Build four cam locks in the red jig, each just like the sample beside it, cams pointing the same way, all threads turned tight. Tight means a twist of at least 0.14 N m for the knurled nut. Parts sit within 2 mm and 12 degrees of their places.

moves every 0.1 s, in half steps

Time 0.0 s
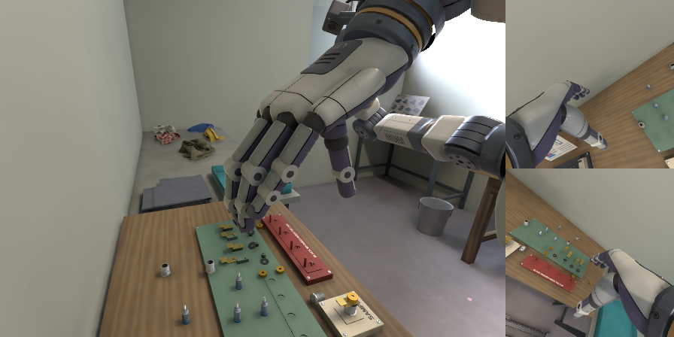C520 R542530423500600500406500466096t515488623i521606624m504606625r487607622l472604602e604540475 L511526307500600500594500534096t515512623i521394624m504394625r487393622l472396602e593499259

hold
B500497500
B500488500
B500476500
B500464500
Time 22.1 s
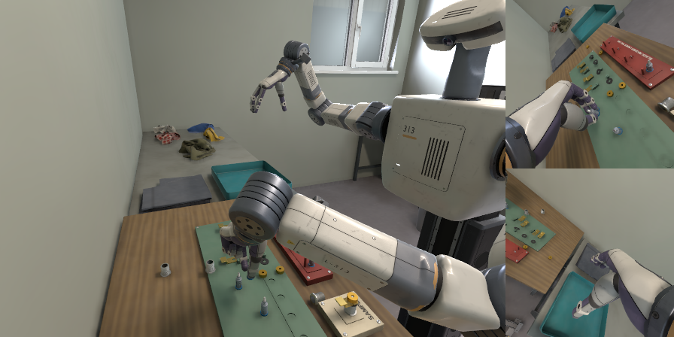C520 R517530494500600500406500466096t515488623i521606624m504606625r487607622l472604602e578540545 L501590357499600499526499403006t515464625i524442625m506443626r490459563l478461557e577564307

L547500602501516498500
L547502606501516498500
L547500606500518500500
L548500605502518501500
L548500605502518501500
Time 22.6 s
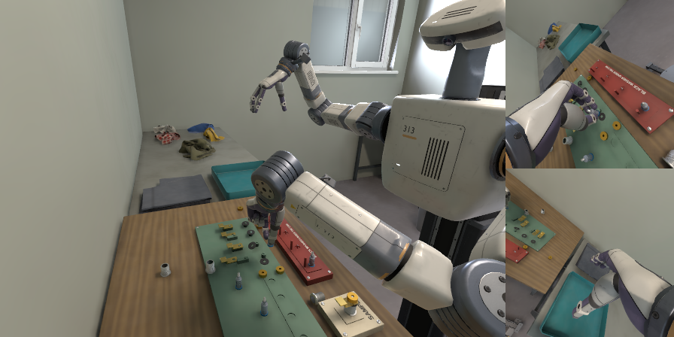C520 R517530494500600500406500466096t515488623i521606624m504606625r487607622l472604602e578540545 L513590384500600500511500401006t515464625i524442625m506443626r490459563l478461557e575569314

L548502603500516500500
L548500605500514500500
L545504600501512498500e480506544
L539520585t501496498e487512538
L530536564500504500500
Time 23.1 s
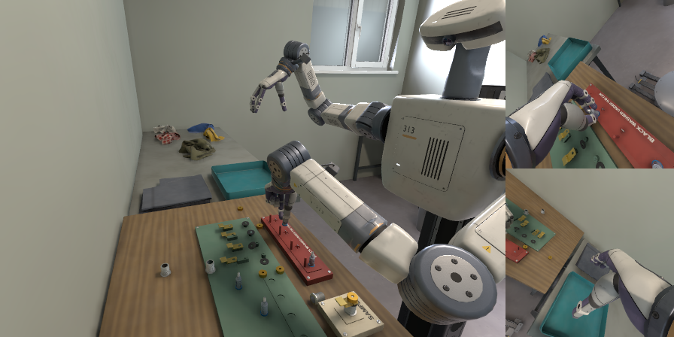C520 R517530494500600500406500466096t515488623i521606624m504606625r487607622l472604602e578540545 L524593408500600499501499400006t515463625i524442625m506443626r490459563l478461557e570571325

L516538533
L505530512
L500518500
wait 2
L500500500
hold
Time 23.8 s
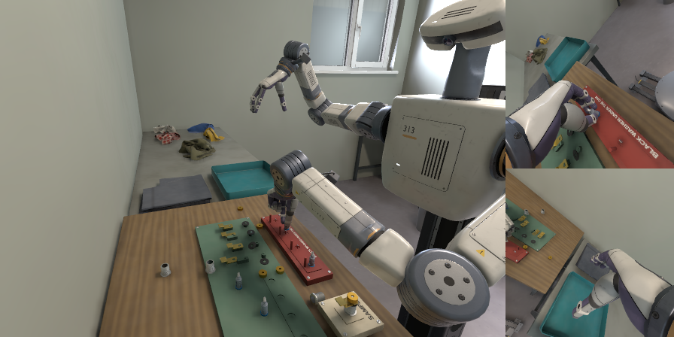C520 R517530494500600500406500466096t515488623i521606624m504606625r487607622l472604602e578540545 L525598411500600499501499400006t515463624i524442625m506443626r490459563l478461557e571575327

hold
L498504499504500501500
L499506498506502502500
L499506498506514502500
L498504499504520501500
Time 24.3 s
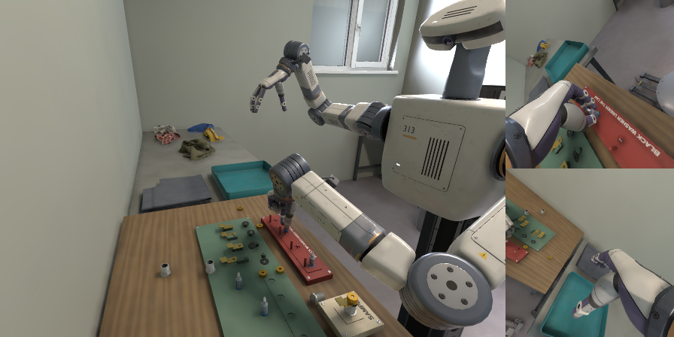C520 R517530494500600500406500466096t515488623i521606624m504606625r487607622l472604602e578540545 L525599411499600503495503400006t515463624i524442625m506443626r490459563l478461557e572576327

L499504502500494500500
L500504500500466500500
L502504499500488500500
L500502500500524500500
L498502501500510500500
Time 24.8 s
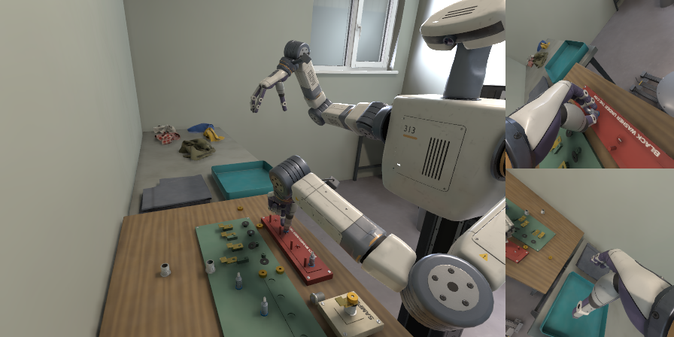C520 R517530494500600500406500466096t515488623i521606624m504606625r487607622l472604602e578540545 L525600411499600503495503400006t515463624i524442625m506443626r490459563l478461557e572577327

L499502502500474500500
L502502499500478500500
L502500499500506500500
L498502499500516500500
L498502501
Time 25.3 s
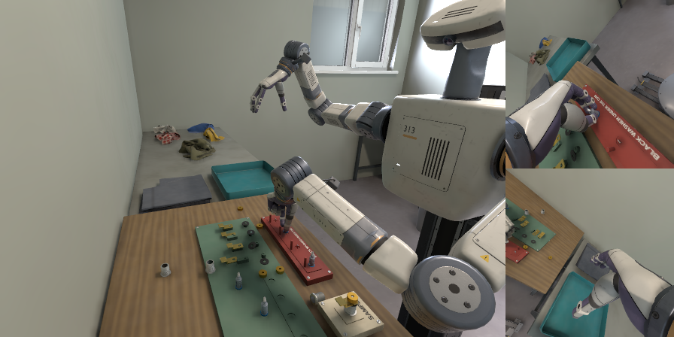C520 R517530494500600500406500466096t515488623i521606624m504606625r487607622l472604602e578540545 L525601411499600503501503400006t515463624i524442625m506443626r490459563l478461557e572577326

hold
hold
hold
hold
hold
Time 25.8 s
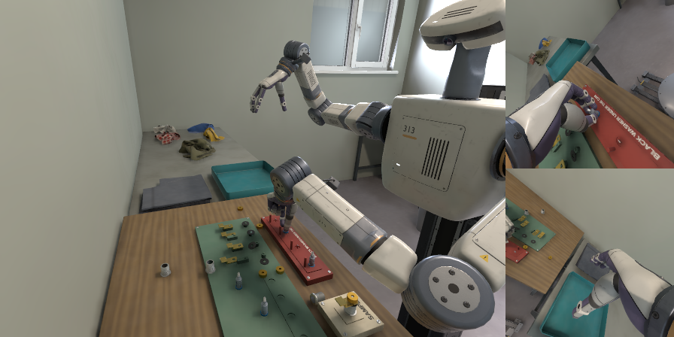C520 R517530494500600500406500466096t515488623i521606624m504606625r487607622l472604602e578540545 L525601411499600503501503400006t515463624i524442625m506443626r490459563l478461557e572577326

L500502500502492501500
L500506500502488501500
L500506500502504501500
L498506499500522500500
L498506499500514500500t500497500m500502499
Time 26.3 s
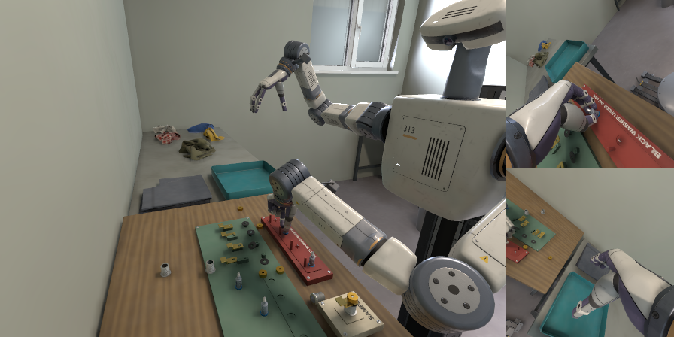C520 R517530494500600500406500466096t515488623i521606624m504606625r487607622l472604602e578540545 L525602411499600504496504400006t515463624i524442625m506443626r490459563l478461557e573578326

L499506502501496498500
L502502501500490500500
hold
hold
hold
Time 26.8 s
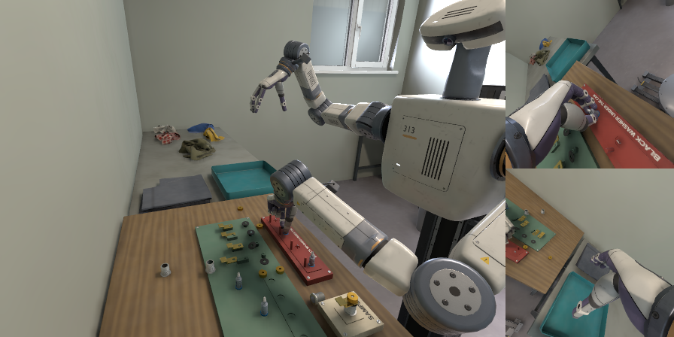C520 R517530494500600500406500466096t515488623i521606624m504606625r487607622l472604602e578540545 L525602411499600504501504400006t515464625i524443625m506443625r490459563l478461557e573578326

Lt500498499m500501499
Lt500499500i500501500m500501500
L500494500t500501500i500499500m500499500
L498482499t500503500i500497500m500497500
L497460495t500505500i500494500m500494500
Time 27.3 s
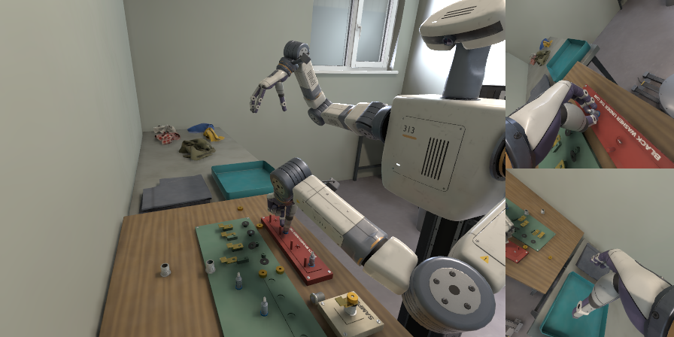C520 R517530494500600500406500466096t515488623i521606624m504606625r487607622l472604602e578540545 L525600411499600504501504400010t515466625i524441625m506441625r490459563l478461557e573578326

L491444487500498500500t500509500i500491500m500491500r500500502l500500501
L474450458498494499500t500507500i500494500l500500502
L453466429499490498500m500496500e499466466
L441484407499484498500r500500502
L437492404498480499500l501500501
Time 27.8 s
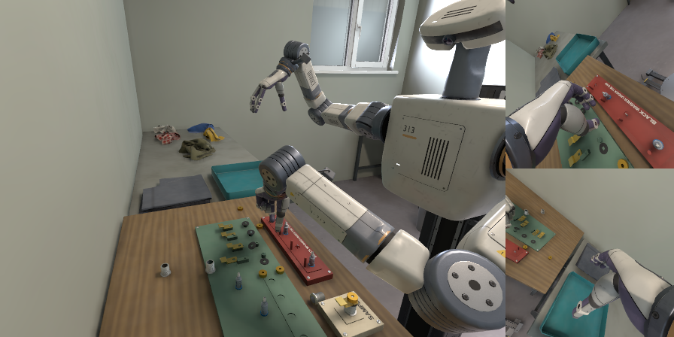C520 R517530494500600500406500466096t515488623i521606624m504606625r487607622l472604602e579540545 L515591396499600503509503400025t515473625i524434625m506433625r490459565l478461559e572570321

L436500401498478499500
L438500402498478499500
L438500402496476499500
L437502404496478499500t500499500
L440514409498482499500
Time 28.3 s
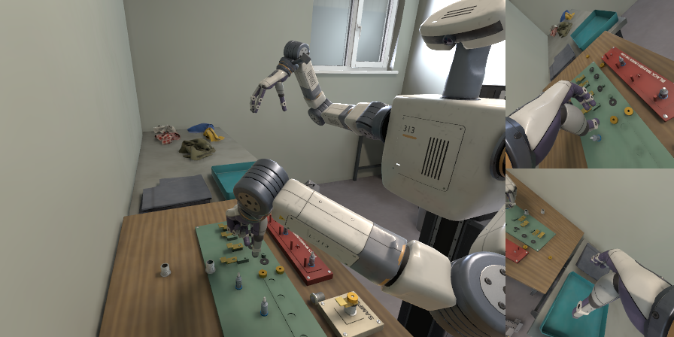C520 R517530494500600500406500466096t515488623i521606624m504606625r487607622l472604602e579540545 L499591371500600501528501404025t515473625i524434625m506433625r490459566l479461559e573566314

L448532419498486501500
L466550449498492501500
L486558477
L497550495
L500532500
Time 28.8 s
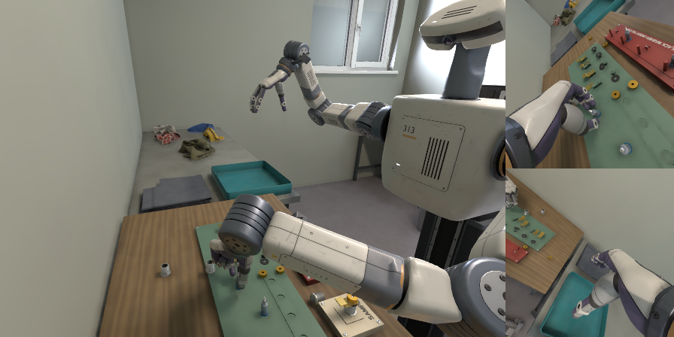C520 R517530494500600500406500466096t515488623i521606624m504606625r487607622l472604602e579540545 L494603362500600500533500406024t515473625i524434625m506433625r490459566l479461559e574568314

L499516502500498500500
hold
hold
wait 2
L500500500500502500500t500494500i499505500m500505500
hold
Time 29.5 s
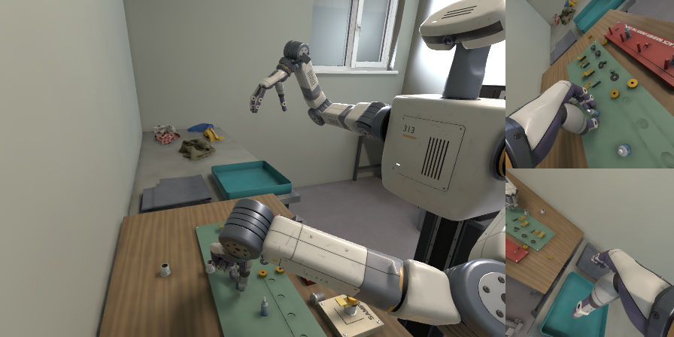C520 R517530494500600500406500466096t515488623i521606624m504606625r487607622l472604602e579540545 L494604362500600500533500406019t515470625i524436626m506436625r490459566l479461559e575569315

L502500501t500493500i500506500m500505500
Lt500494500i500506500m500505500
L500500500500498500500t500494500i500505500m500505500
Lt500494500i500506500m500505500
Lt500499499i500506499m500501499
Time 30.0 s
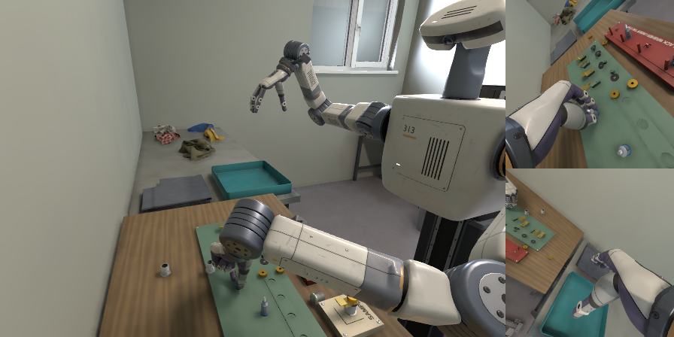C520 R517530494500600500406500466096t515488623i521606624m504606625r487607622l472604602e579540545 L494604362500600500533500406006t515463626i524443626m506441626r490459566l479461559e575569315

Lt500495498i500502499m500502499
Lr500500498l500500499
L501498498r500500497l500500498
L501490498
L502480501
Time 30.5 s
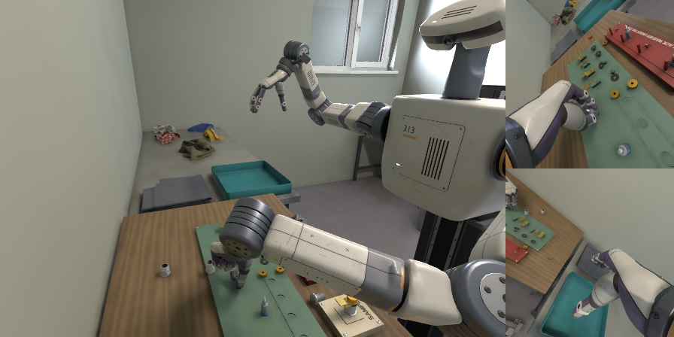C520 R517530494500600500406500466096t515488623i521606624m504606625r487607622l472604602e579540545 L494603362500600500533500406005t515463625i524444625m506441626r490459563l479461557e575569314

L503460503
L510444509500502500500e495474488
L533444530500508500500
L558462551500516500500
L575482566500524500500
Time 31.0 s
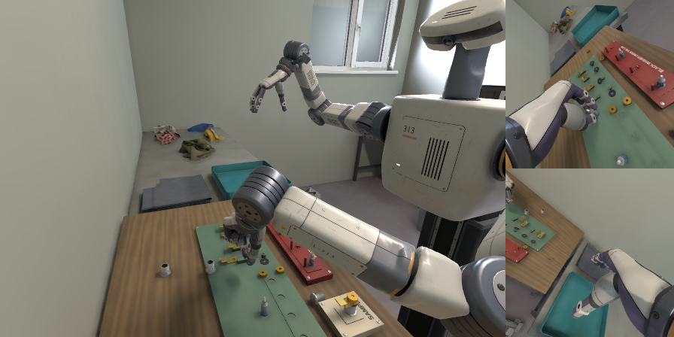C520 R517530494500600500406500466096t515488623i521606624m504606625r487607622l472604602e578540545 L502592369499600500527500404005t515463625i524444625m506441626r490459563l479461557e575566312

L579494567501530498500
L581500568501534498500
L580502570501532498500
L582502570500528500500
L579502567500522500500
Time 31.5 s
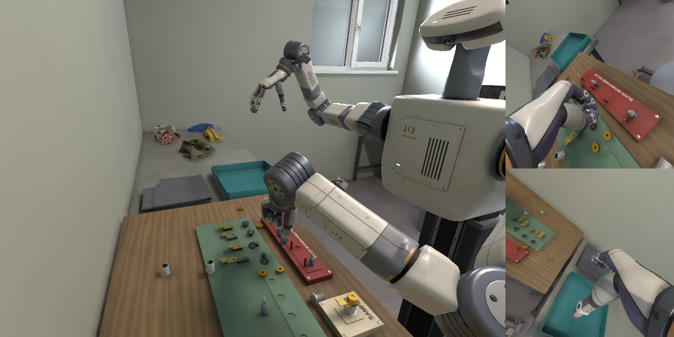C520 R517530494500600500406500466096t515488623i521606624m504606625r487607622l472604602e578540545 L522592386499600500501500400005t515463625i524444625m506441626r490459563l479461557e577571313

L569516558501514498500e507518506
L550528545501506498500
L529532524
L510528509
L502516501
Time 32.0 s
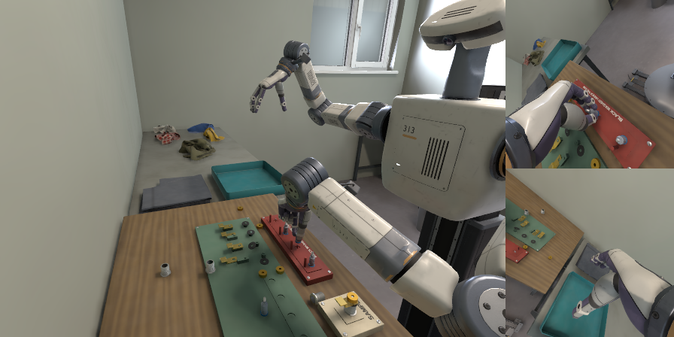C520 R517530494500600500406500466096t515488623i521606624m504606625r487607622l472604602e578540545 L531598394500600500496500400005t515463625i524443625m506441626r490459563l479461557e579575314

hold
hold
L498500499
hold
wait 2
L502502499502500507500
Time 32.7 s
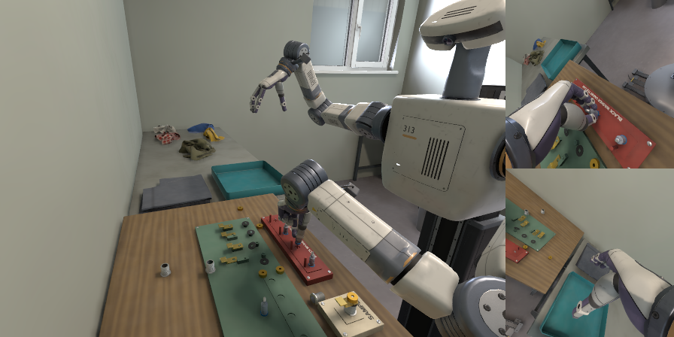C520 R517530494500600500406500466096t515488623i521606624m504606625r487607622l472604602e578540545 L531598394500600500496500400005t515463625i524443625m506441626r490459563l479461557e579576314

L502506499503504511500
L503508497504514509500
L501506498501520502500
L500504500500492500500
L499502502500466500500
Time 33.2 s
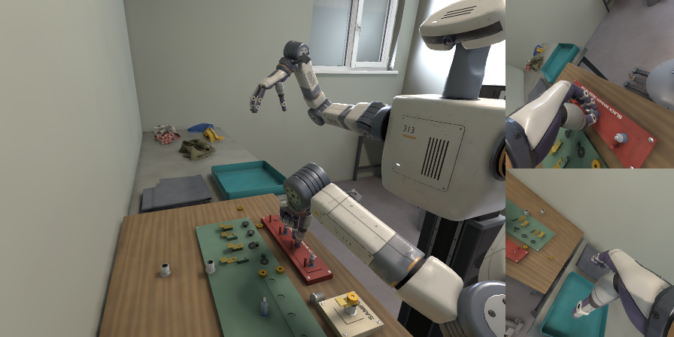C520 R516530494500600500406500466096t515488623i521606624m504606625r487607622l472604602e579540545 L531600394495600501496501400005t515463625i524443625m506441626r490459563l479461557e580577313

L502502501500488500500
L501502498500526500500
L498504499500510500500
L499504502500472500500
L502502501500478500500
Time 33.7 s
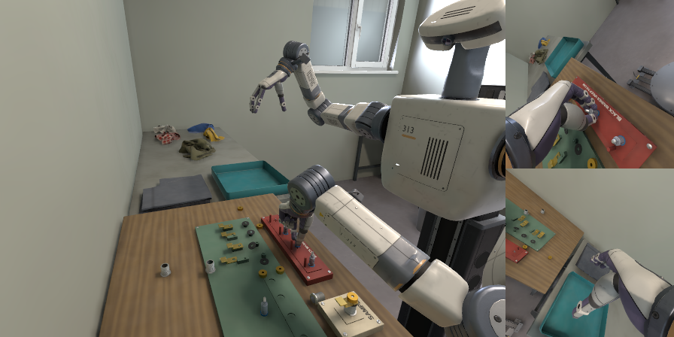C520 R516530494500600500406500466096t515488623i521606624m504606625r487607622l472604602e578540545 L531600394495600501503501400005t515463625i524444625m506441626r490459563l479461557e582578312

L502500499500506500500
L498502499500516500500
L498502501
hold
hold
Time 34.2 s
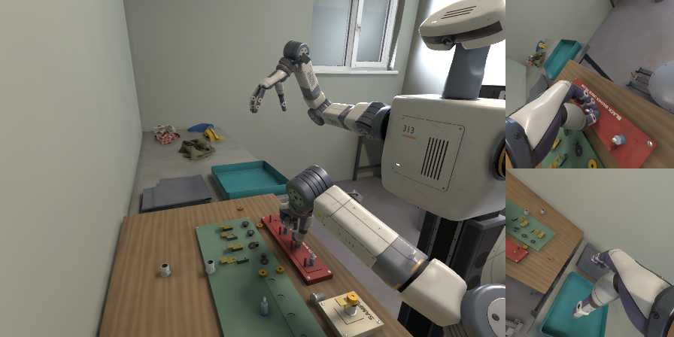C520 R517530494500600500406500466096t515488623i521606624m504606625r487607622l472604602e578540545 L531601394495600501496501400005t515463625i524444625m506441626r490459563l479461557e581578313

hold
hold
hold
L500502500499492502500
L502504501498488506500
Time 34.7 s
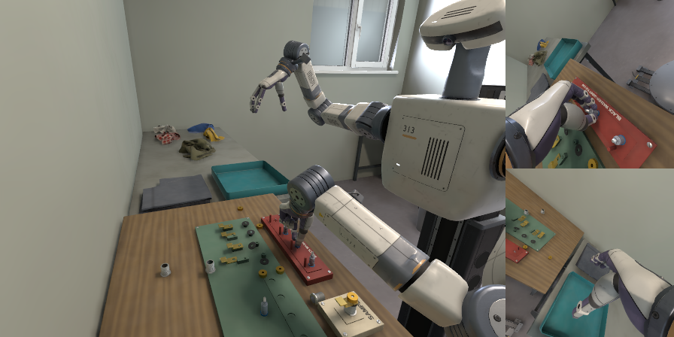C520 R517530494500600500406500466096t515488623i521606624m504606625r487607622l472604602e578540545 L531601394494600501499501400005t515463625i524444625m506441626r490459563l479461557e582578312

L502506499499504504500
L501508498499522502500
L498508499500514500500
L499506502500496500500
hold
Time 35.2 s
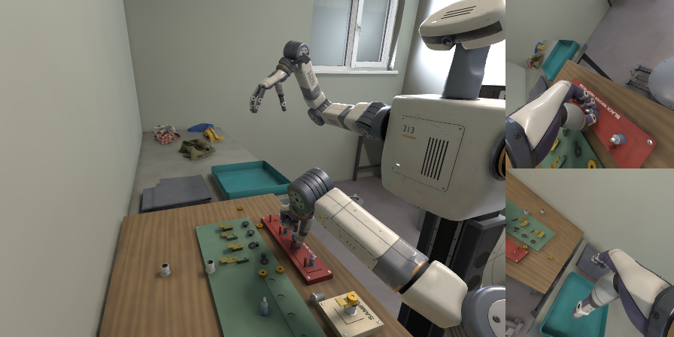C520 R517530494500600500406500466096t515488623i521606624m504606625r487607622l472604602e578540545 L531602394492600501495500400005t515463625i524444625m506441626r490459563l479461557e582578312

hold
hold
L498500499
hold
hold
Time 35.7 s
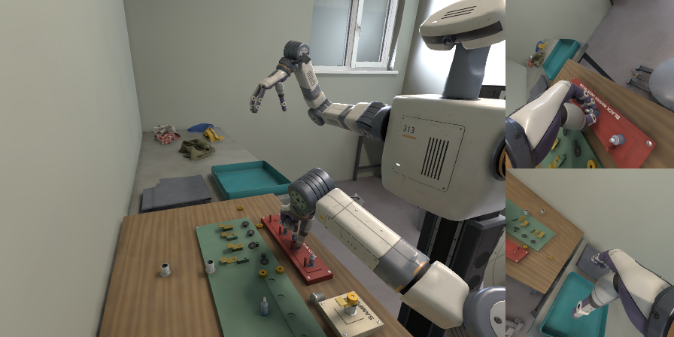C520 R517530494500600500406500466096t515488623i521606624m504606625r487607622l472604602e578540545 L531602394492600501496500400005t515463625i524444625m506441626r490459563l479461557e582579312

hold
Lt500498500m500502499
L500498500t501500500i500501500m500501500
L500492500t500502500i500498500m500498500
L500480500t500504500i500495500m500495500
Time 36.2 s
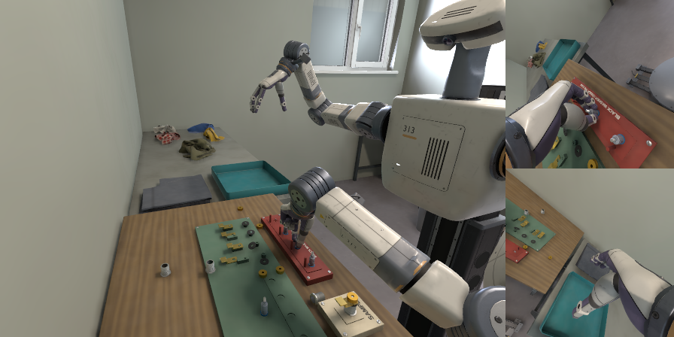C520 R517530494500600500406500466096t515488623i521606624m504606625r487607622l472604602e578540545 L531601394492600501496500400008t516464625i524443625m506440626r490459563l479461557e582578312

L500456500500498500500t499510500i501489500m500490500r500500501l500500501
L500430500500496500500i500491500m500493500r500500502
L500406500501490498500t500506499i499495500m500497499l500500502
L499390502501482498500i499499500m500501499
L499384502501474496500r500500501e470436496
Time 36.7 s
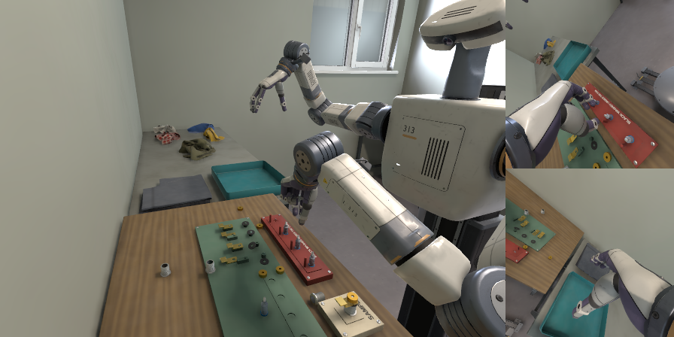C520 R517530494500600500406500466096t515488623i521606624m504606625r487607622l472604602e578540545 L531580394493600500505501400025t515473624i524433625m506433625r490460565l479461559e577570312

L502384499501468496500
L511386489501466496500
L523400477499464496500
L548434453500464494500
L571470432502464494500
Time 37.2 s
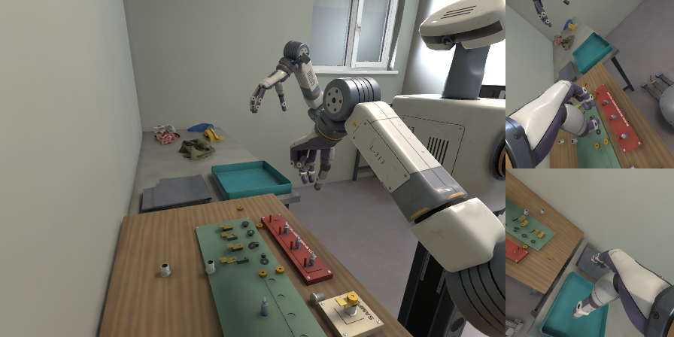C520 R517530494500600500406500466096t515488623i521606624m504606625r487607622l472604602e579540545 L538557388497600499535500406025t515473624i524433625m506433625r490460566l479461559e574555307

L583494417502466494500
L585498416501468496500
L580502422501476496500
L571506432501484496500
L546514455499492498500
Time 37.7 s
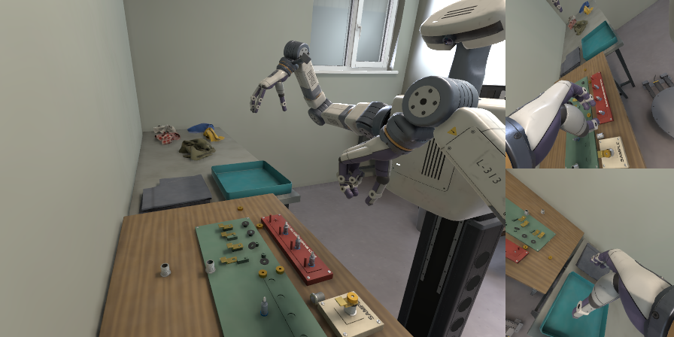C520 R517530494500600500406500466096t515488623i521606624m504606625r487607622l472604602e579540545 L557557369499600500554501416025t515473624i524433625m506433625r490460566l479461559e595557288

L525520476
L508516492
hold
hold
hold
hold
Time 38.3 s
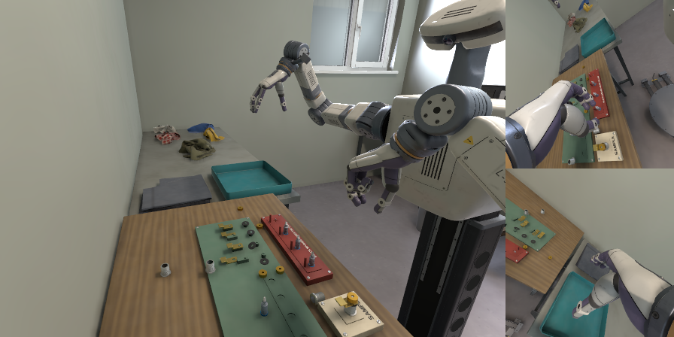C520 R517530494500600500406500466096t515488623i521606624m504606625r487607622l472604602e579540545 L559560367500600500555500416025t515473624i524433625m506433625r490460566l479461559e601558286

Rr500499500
Ri501500500m501500500r500480501l501492504
Ri502500500m502500500r501448487l503463506
Ri502500500r502437457l507439486
Rr502458447l506447460
Rr502486461l505473456
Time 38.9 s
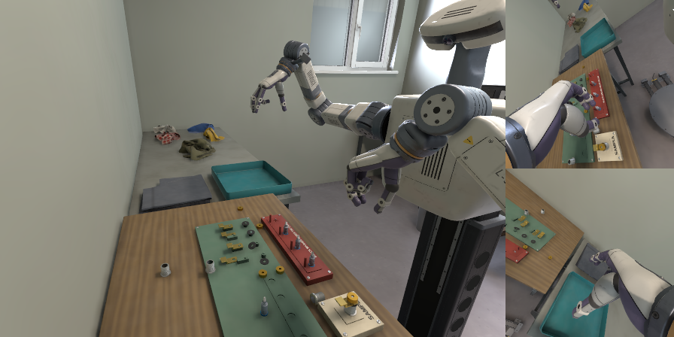C520 R517530494500600500406500466096t515488623i523605624m506606625r489540583l478543590e579540545 L559560367500600499554500416025t515473624i524433625m506433625r490460566l479461559e600558286

Rr501499487l501496474
Rr500500498l500500491
Rr500500498
Rl500500498
R499502502498500499500r500500498l500500498
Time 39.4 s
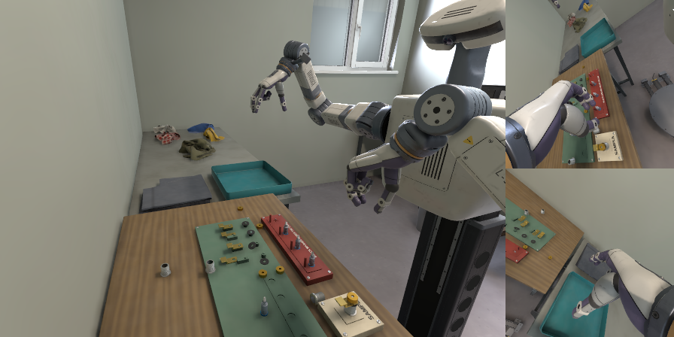C520 R517530494500600500406500466096t515488623i523606624m506606625r490540568l479538562e579540545 L559560367500600500554500416025t515473624i524433625m506433625r490460566l479461559e600558286

R501506502497500497500r500500498
R503510505495500496500l500500498
R502514507493498496500e506516500
R502518507491498493500e504520499
R502520507489498493500e508522500
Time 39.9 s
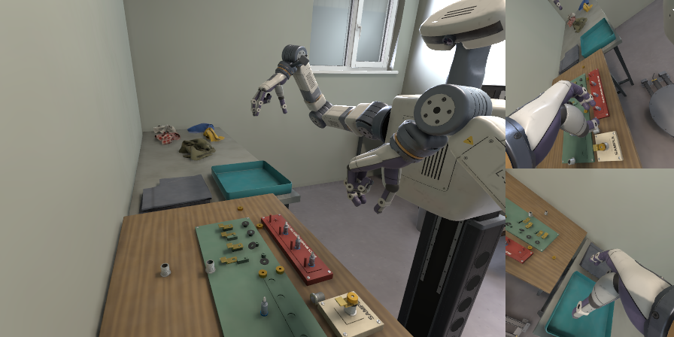C520 R517533495504600494406502465096t515488623i523606624m506606625r490540566l479539560e580543546 L559560367500600500554500416025t515473624i524433625m506433625r490460566l479461559e600558286

R500524506488498492500e510528501
R501528504484496491500e509534498
R502532501482494491500e507538496
R502534499480494490500e506540493
R502538494478492488500e504546493
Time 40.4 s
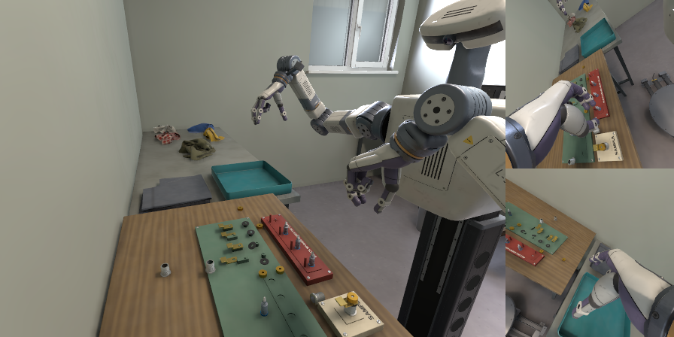C520 R518541495513597479408504461096t515488623i523606624m506606625r490540566l479539560e582551545 L559560367500600500554500416025t515473624i524433625m506433625r490460566l479461559e600558286

R499540487477490487500e499550489
R497542481472488488500e496554484
R495540472470486490500e493556481
R494540463468482489500e486560475
R492538452468478489500e477562471
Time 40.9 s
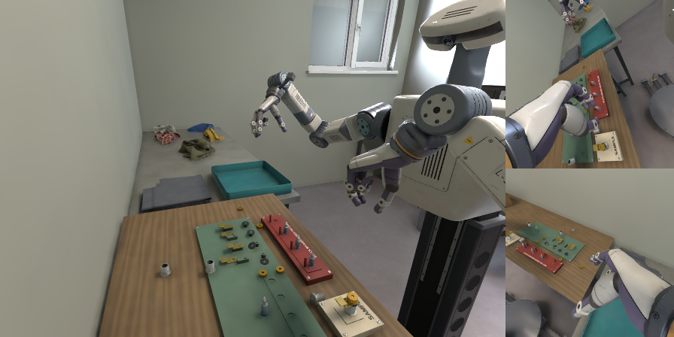C520 R518551487526587459414502449096t515488623i523606624m506606625r490540566l479539560e581565541 L559560367500600499554500416025t515473624i524433625m506433625r490460566l479461559e600558286

R491534442467476491500e468560464
R491530429465474490500e464560459
R491524419465470490500e455558452
R491516411465466492500e448552446
R492508400466464495500e442546440
